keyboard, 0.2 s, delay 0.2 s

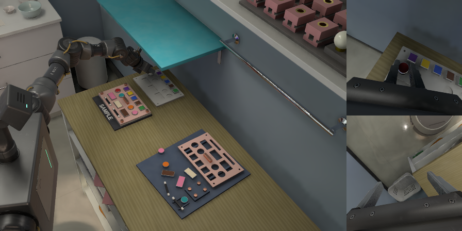R -54 1032 349, 0 100 0, -14 0 99, 110. L -116 1241 1625, 45 75 47, 72 0 -69, 25. Base. Camera 1289, 0 69 72, 100 0 0

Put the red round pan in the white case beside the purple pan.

L> f1 x6
